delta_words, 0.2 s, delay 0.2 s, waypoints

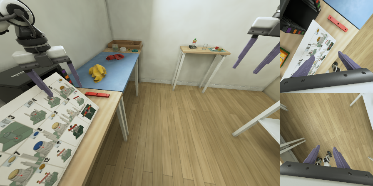R 453 182 370, 0 100 0, 74 0 -68, 58. L -332 262 326, 0 100 0, 82 0 58, 103. Base. Head 0 41. Camera 499, 0 66 75, 100 0 0

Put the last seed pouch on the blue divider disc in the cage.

R right 1 near 2 tipaway 0 L right 1 near 1 tipaway 0 B508500500 E499500
